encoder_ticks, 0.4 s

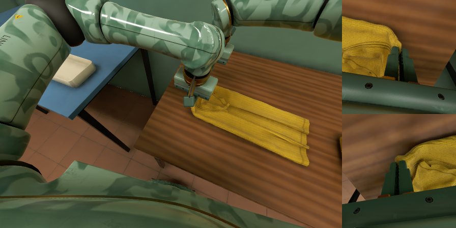R joints 121 2 -123 61 -85 85 41, 617 -34 72, 1 -1 -100, -27 -96 1, 3. L joints 109 17 -96 109 116 -98 107, 459 6 72, 11 -5 -99, 27 96 -2, 4. Torso joints 207. Base. Head 14 60. Camera 191 16 422, 48 12 -87, 24 -97 0
3422,2068,651,2745,1085,3016,2513,3,3289,2238,960,3287,3372,928,3266,4,207,0,0,2048,2207,2730

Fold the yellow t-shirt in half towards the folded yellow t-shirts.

3476,2162,671,2838,1101,3021,2500,3,3363,2157,964,3239,3459,893,3304,4,207,0,0,2048,2205,2730
